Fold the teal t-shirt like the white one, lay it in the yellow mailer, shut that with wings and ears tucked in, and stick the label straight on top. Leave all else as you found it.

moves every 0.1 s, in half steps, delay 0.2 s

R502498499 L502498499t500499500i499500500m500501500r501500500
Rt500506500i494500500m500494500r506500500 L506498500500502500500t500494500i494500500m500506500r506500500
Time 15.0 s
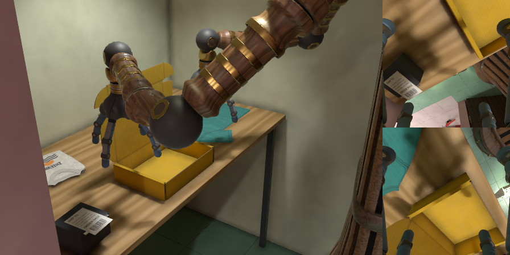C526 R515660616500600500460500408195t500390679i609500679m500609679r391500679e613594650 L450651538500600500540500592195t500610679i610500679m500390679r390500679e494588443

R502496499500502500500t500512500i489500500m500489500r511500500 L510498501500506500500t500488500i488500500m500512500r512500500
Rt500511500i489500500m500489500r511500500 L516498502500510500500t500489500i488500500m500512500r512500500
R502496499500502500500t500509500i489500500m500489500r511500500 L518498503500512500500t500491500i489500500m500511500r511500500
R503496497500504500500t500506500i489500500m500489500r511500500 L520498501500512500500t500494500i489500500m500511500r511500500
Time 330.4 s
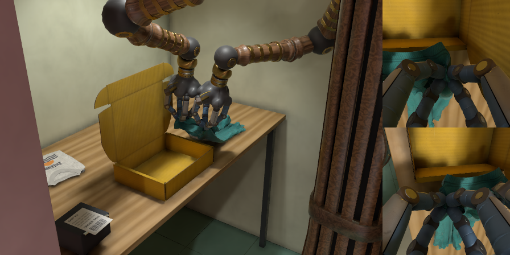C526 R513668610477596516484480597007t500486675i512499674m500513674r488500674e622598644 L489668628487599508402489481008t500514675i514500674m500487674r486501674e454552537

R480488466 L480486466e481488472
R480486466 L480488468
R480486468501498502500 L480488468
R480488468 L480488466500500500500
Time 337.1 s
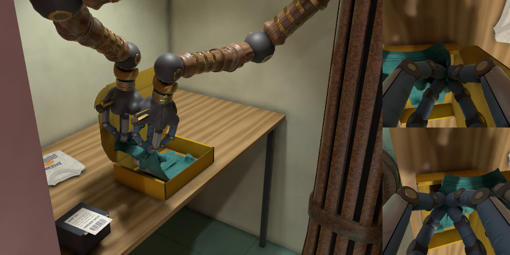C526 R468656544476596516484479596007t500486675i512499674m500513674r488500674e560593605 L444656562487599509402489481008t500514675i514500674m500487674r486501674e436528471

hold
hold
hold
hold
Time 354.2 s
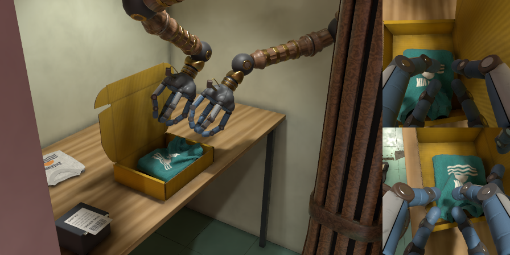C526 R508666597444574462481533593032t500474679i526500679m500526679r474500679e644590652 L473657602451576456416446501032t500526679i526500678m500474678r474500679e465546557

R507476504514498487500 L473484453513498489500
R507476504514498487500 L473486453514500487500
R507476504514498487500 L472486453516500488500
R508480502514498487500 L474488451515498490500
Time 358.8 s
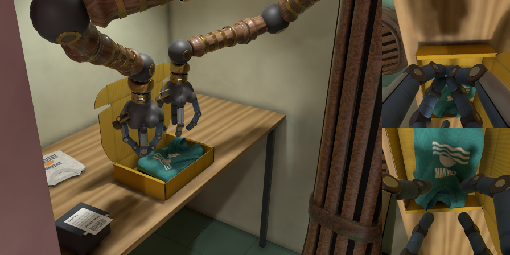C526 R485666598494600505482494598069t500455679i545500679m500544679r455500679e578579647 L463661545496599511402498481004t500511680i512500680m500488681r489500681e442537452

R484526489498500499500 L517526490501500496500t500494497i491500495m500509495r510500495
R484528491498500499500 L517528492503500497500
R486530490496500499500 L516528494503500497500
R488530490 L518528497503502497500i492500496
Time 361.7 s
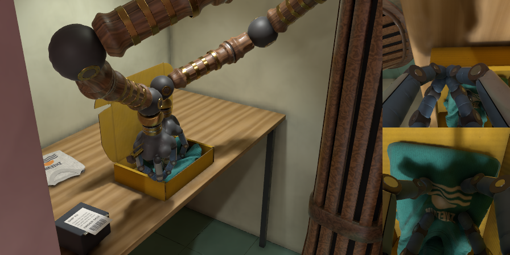C526 R475695591500600500481500598069t500455679i545500679m500544679r455500679e566586628 L473683545505598517402508482005t500512679i510500679m500487680r489500680e448554451

Li497499498
R504500501
Rr501500500
R502500499 Lt500498498
R502500499 Lm499505497
L502502501
Lr506500497
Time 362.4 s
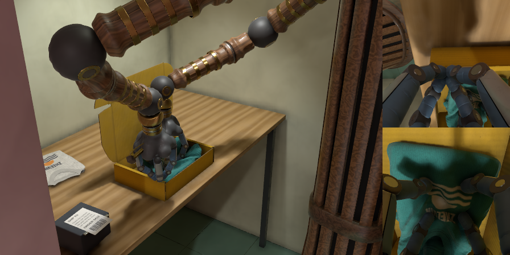C526 R475695591500600500481500598069t500455679i545500679m500544679r456500679e566586628 L473683545505598517402508482005t500512678i510499678m500487679r489500679e448554451

Rr500501500
R502500501
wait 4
Rr500499500 Lr506501497
R504500501
hold
R502500499 L502502501
R501500496
R500500494 Lr505500497
R498500493 Li498499499
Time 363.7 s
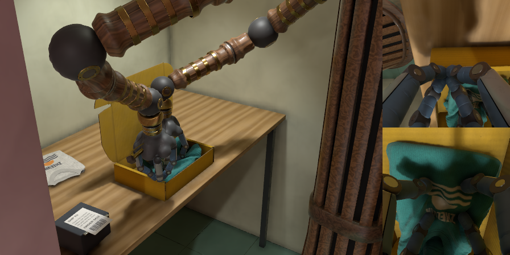C526 R475695591500600500481500598069t500455679i545500679m500544679r455500679e566586627 L473683545505598517402508482005t500512678i510499678m499487679r489500680e448554451

R498500493
R498500491
R498500491
R498500491r500500499
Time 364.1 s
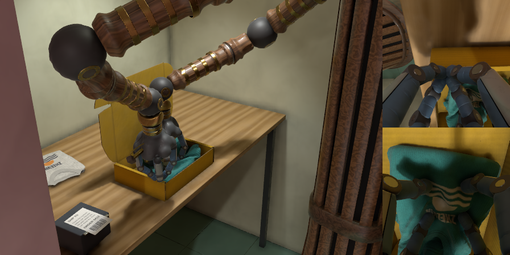C526 R475696590500600500481500598069t500455679i545500679m500544679r455500679e565586626 L473683545505598517402508482005t500512678i510499678m499487679r489500679e448554451

R498500491
R497500489
R497500489 Li498500499
R498500491 Lt500498499
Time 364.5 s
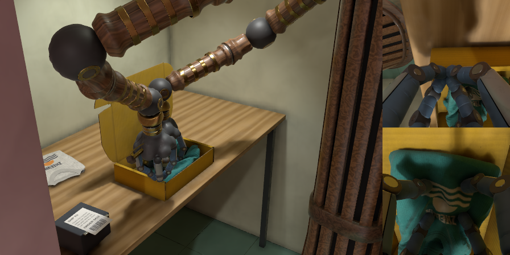C526 R474696588500600500481500598069t500455679i545500679m500544679r455500678e563586624 L473683545505598517402508482005t500512678i510499678m499487679r489500679e448554451

R498500493r500500501
R498500493 Lm499504497
R500500492
R500502494 L502502501
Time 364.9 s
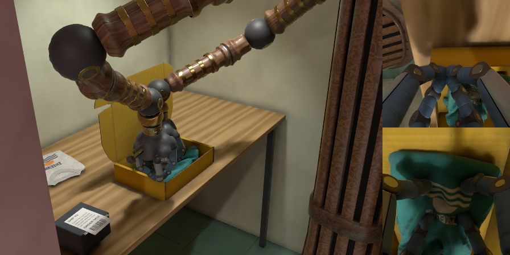C526 R472696586500600500481500598069t500455679i545500679m500544679r455500679e562586622 L473683545505598517402508482005t500512678i510500678m499487679r489500679e448554451

R501502496
hold
R502498499r501499500
hold
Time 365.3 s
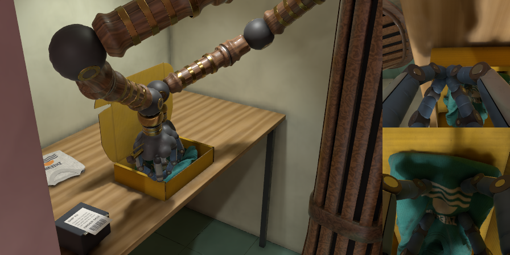C526 R472697585500600500481500598069t500456679i545500679m500544679r455501679e562586622 L473683545505598517402508482006t500512678i510499678m499487679r489500679e448554451

hold
Lr505499498
Rr501499500
hold
Lr505500497
hold
hold
Rr500499500
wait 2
R502494499
R502486501
R504478501
R506476502
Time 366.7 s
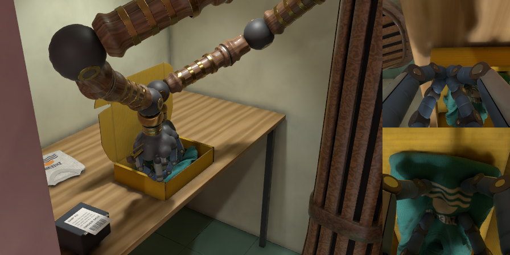C526 R472696585500600500481500598069t500455679i545500679m500544679r455500679e562586622 L473683545505598517402508482006t500512678i510499678m499487679r489500679e448554451

R505476504 Li498500499
R505474505t500499500i501500500m500501500r499501500
R505472504t500498500i502500500m500502500r498501500
R507474504t500499500i501500500r499501500
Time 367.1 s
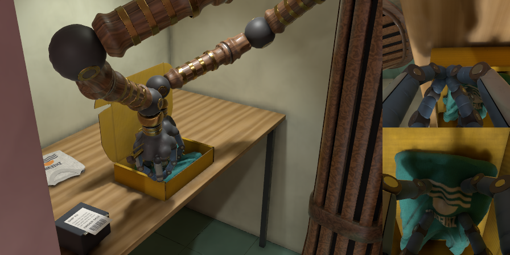C526 R472691585500600500482500598069t500455679i545500679m500544679r455499679e563585625 L473683545505598517402508482006t500512678i510499678m499487679r489500679e448554451

R511476507t500497500i502500500m500503500r497500500e500490515
R514476510t500499500m500501500r499500500
R518476511t500497500i503500500m500503500r497500500
R523478513t500499500i501500500m500501500r499500500 Lt500499499
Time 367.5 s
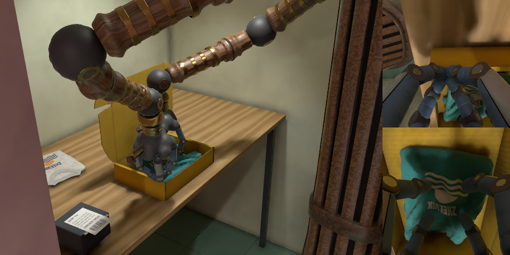C526 R474686586500600500481500598074t500453679i547500679m500547679r453500679e565584629 L473683545505598517402508482006t500512678i510499678m499487679r489500679e448554451

R525482515t500497500i503500500m500503500r497500500
R527486516t500499500i501500500m500501500r499500500
R525492515t500497500i504500500m500504500r496500500
R523496515t500499500i501500500m500501500r499500500e512498516 Lt500498499
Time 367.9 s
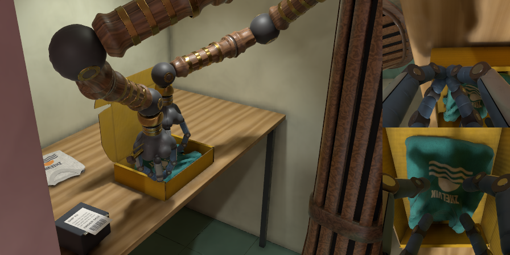C526 R477682589499600500481500598078t500451679i548500679m500548679r452500679e569584633 L473683545505598517402508482006t500513678i510499678m499487679r489500679e448554451

R522500512t500496500i504500500m500504500r496500500
R519504514t500499500i501500500m500501500r499500500
R518506509t500497500i504500500m500504500r496500500
R516506509
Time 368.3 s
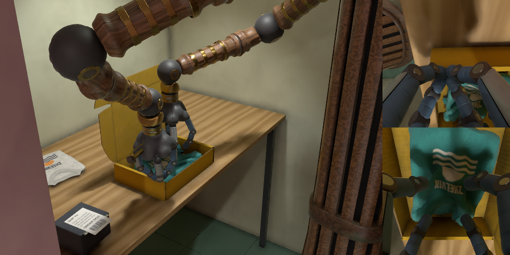C526 R483681592500600500481500598084t500448679i552500679m500552679r448500679e574585637 L473683545505598517402508482006t500513678i510499677m499487679r489500679e448554451

R511504507
hold
hold
Lr504499498
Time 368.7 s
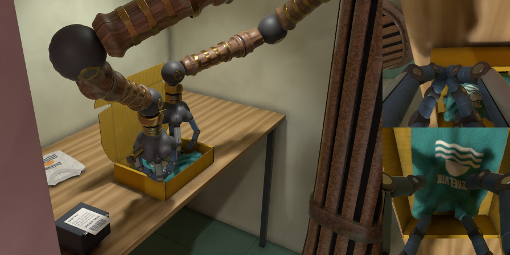C526 R485682594500600500481500598089t500446679i555500679m500555679r445500679e576586638 L474683545505598517402508482006t500513678i510500677m499487679r489500679e448554451

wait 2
R504502501 Lr504499497
R504506501
R504508501
R502508501t500498500i501500500r499500500
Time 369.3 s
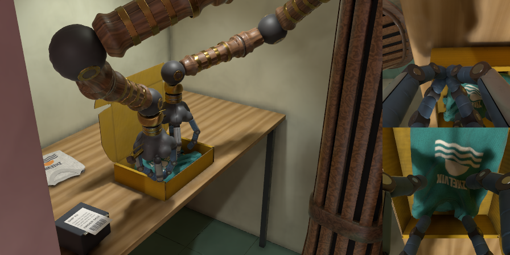C526 R485683594500600500481500598090t500446679i555500679m500555679r445500679e576586638 L473683545505598517402508482006t500513678i510499677m499487679r489500679e448554451

R504508501
R504510501t500496500i503500500m500503500r497500500
R504510501
R504510501t500497500i503500500m500504500r497500500
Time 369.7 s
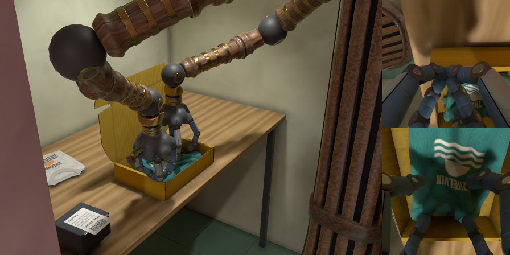C526 R485685594500600500481500598091t500444679i556500679m500555679r445500679e576587637 L473683545505598517402508482006t500513678i510499677m499487679r489500679e448554451

R504512501t500497500i503500500m500504500r496500500 Lm500504498
R502512501t500497500i503500500
R502512501t500496500i504500500m500504500r496500500e491498495
R504512501 Lr504500498
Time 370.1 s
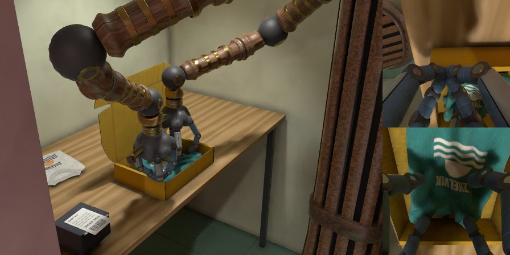C526 R485688595500600500481500598099t500440679i559500679m500559679r441500679e577588636 L473683545505598517402508482006t500513678i510499677m499487679r489500679e448554451

R503512503t500496500i505500500m500505500r495500500
R504512501 Li497500499
R504512501t500495500i506500500m500505500r495500500
R504512501t500497500i503500500
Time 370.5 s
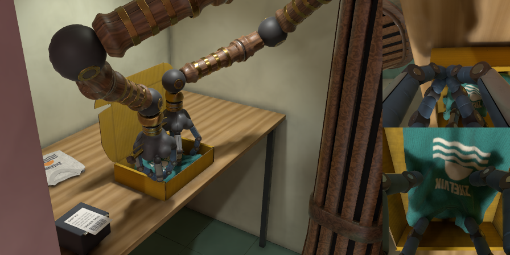C526 R485691595500600500481500598106t500437679i562500679m500563679r438500679e576588636 L473683545505598517402508482006t500513678i510499677m499487679r489500679e448554451

R503510503t500495500i505500500m500505500r495500500
R503510503
R504510501t500495500i506500500m500506500r494500500
R502510501i504500500m500504500r496500500
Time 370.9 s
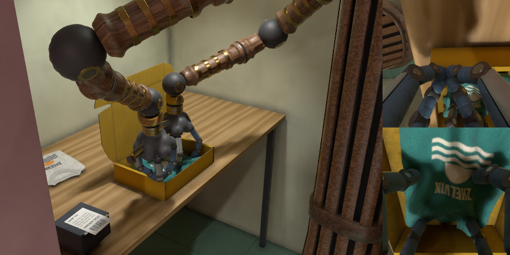C526 R486693595500600500481500598115t500432679i567500679m500567679r433500679e576589635 L473683545505598517402508482006t500513678i510499678m499487679r489500679e448554451

R502508501t500495500i506500500m500506500r495500500
R504508501i504500500m500504500
R504506501t500495500i505500500m500505500r495500500 Lr505499498
R504504501i504500500
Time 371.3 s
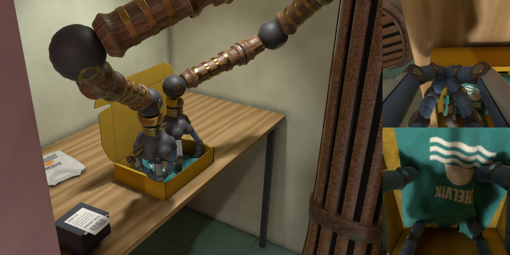C526 R485696595500600500481500598125t500427679i572500679m500572679r428500679e576590634 L473683545505598517402508482006t500513678i510499678m499487679r489500679e448554451

R502502499t500497500i505500500
Rm500502500
Rt500498500i504499500
hold
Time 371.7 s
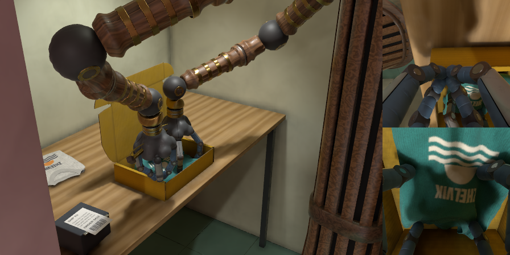C526 R486697595500600500481500598134t500423679i577500679m500577679r423500679e576590633 L473683545505598517402508482006t500513678i510499678m499487679r489500679e448554451

hold
Rt500499500
Rt500499499
Rt500500499
hold
Ri501500500
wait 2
Rt500500501
hold
R502494501 L502498501
R502486501t500501500 L502490499
R504476501e495488509 L501484496
R504472501i500500499e495486511 L501478496
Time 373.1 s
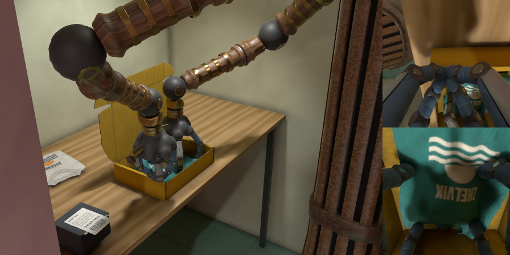C526 R486697595500600500481500598136t500422679i578500679m500577679r423500679e576590633 L473683545505598517402508482006t500513678i510500678m499487679r489500679e448554451

R502468501i499500500e497488512 L501474496t500505500i503500501m500496500r497500500
R502466501 L500474494498500501500t500502500i500500501m500499500r500499500
R502462501502500501500 L498474491t500502500i500500501
R502462501501500502500 L498472493t500501500i498500500m500500501r501500500
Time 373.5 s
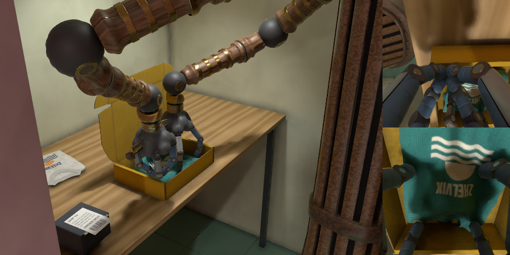C526 R486690595500600500481500598135t500423679i578500679m500577679r423500679e577588637 L473678544505598517402508482010t500515678i512500678m499485679r488500679e447550449

R504460501i499500500r501500500 L496472491498500501500t500500501i497500500m500501500r502500500
R504458499t500507500i489500500m500490500r511500500e496484513 L496472491i496500500
R502456499t500502500i498500500m500499500r502500500e492480514 L494472490498500501500t500504501m500503500r503500500
R502454501502500501500t500504500i496500500m500496500r503500500 L491474487t500503500
